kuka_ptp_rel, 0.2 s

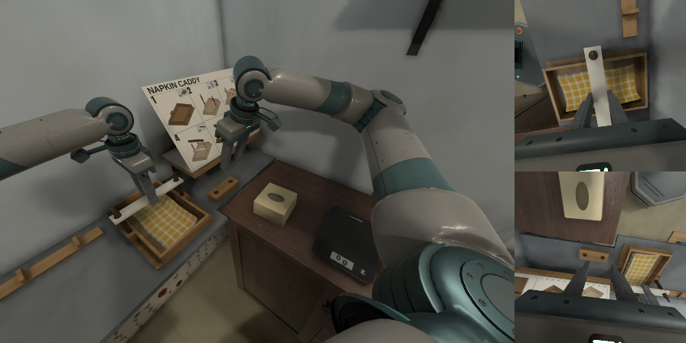R joints 98 51 -76 121 90 -92 47, 570 -223 198, 30 13 -95, -39 92 0, 50. L joints 95 17 -87 87 92 -95 4, 642 28 115, 4 2 -100, 92 39 4, 33. Torso joints 601. Base. Camera 129 -47 528, 67 -41 -62, -53 -85 0

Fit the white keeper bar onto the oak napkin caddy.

L: PTP_REL {A1 -2.00, A2 0.08, A3 -0.74, A4 0.32, A5 -1.87, A6 1.38, A7 0.17}
L: GRIP(0.2)
